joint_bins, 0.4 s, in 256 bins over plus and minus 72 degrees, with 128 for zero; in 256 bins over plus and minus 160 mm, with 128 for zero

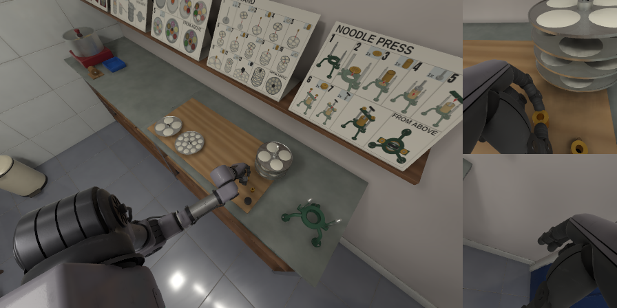R joints 21 3 116 -7 -100 0, 523 -318 283, 0 -12 -99, 99 -11 1, 96, tips 15 -12 123, 26 105 124, 5 106 125, -16 106 122, -40 102 103. L joints -8 9 100 -2 -53 60, 473 327 53, 28 -36 -89, -70 -71 7, 6, tips 15 -30 108, 22 -59 109, 5 -44 63, -12 -42 57, -27 -39 52. Torso joints 550. Base. Head 56 57. Camera 199 58 850, 30 46 -84, 83 -55 0

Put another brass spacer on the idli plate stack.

128 128 128 128 128 128 255 128 128 128 128 128 128 128 128 128 128 128 128 128 128 128 139 133 144 134 102 127 0 128 128 128 128 128 128 128 127 128 128 127 127 128 128 128 128 128 128 128 128 128
